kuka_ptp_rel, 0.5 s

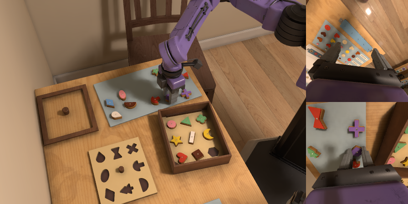R joints 93 110 79 119 -64 -101 66, 331 -501 826, 0 0 -100, 43 90 0, 30. L joints 132 -9 36 53 9 -99 65, 581 4 1028, 0 0 -100, 0 100 0, 94. Torso joints 669. Base. Camera 921 -141 1694, -49 -36 -80, -59 80 0

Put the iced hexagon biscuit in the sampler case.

R: PTP_REL {A1 0.66, A2 0.35, A3 6.09, A4 0.49, A5 7.05, A6 -8.26, A7 3.80}
R: GRIP(25.0)
L: PTP_REL {A1 -0.08, A2 -0.08, A3 0.00, A4 -0.17, A5 0.04, A6 -0.10, A7 0.04}
